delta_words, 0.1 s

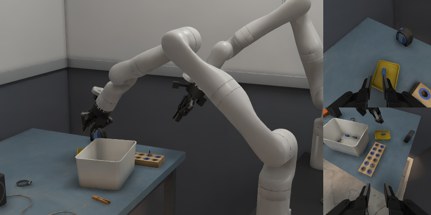R 71 498 1753, -55 84 -3, -8 -2 100, 31. L -278 547 1739, -47 78 42, 86 29 42, 24. Camera 680, 0 26 97, 100 -1 0

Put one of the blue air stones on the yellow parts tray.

R right 0 L right 4 up 8 near 7 tipaway 0
